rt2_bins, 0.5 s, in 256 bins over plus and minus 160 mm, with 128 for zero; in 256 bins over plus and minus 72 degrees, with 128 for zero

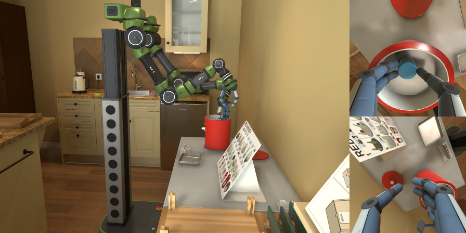R 623 -178 333, 1 0 -100, -89 45 -1, 20, tips 0 -19 146, 12 18 147, -12 18 147. L 600 -2 203, 0 0 -100, -55 -83 0, 37, tips 0 28 145, 12 -27 147, -12 -26 147. Base. Camera 485 -1899 656, -10 97 -23, 99 11 1

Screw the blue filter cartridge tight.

0 128 128 128 128 128 128 216 128 128 128 128 128 128 128 128 128 129 128 128 128 128 196 173 128 129 128 128 127 128 128 126 128 128 128 128
